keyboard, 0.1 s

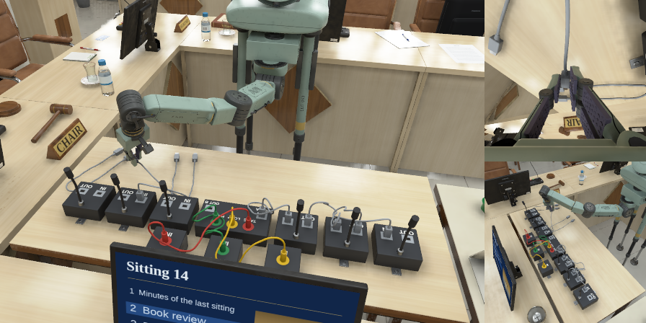R -334 749 1028, -17 93 34, -71 13 -69, 14. Base. Camera 827, 1 60 80, 100 -1 0

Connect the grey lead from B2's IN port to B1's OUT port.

> d3 r4 e4 x14
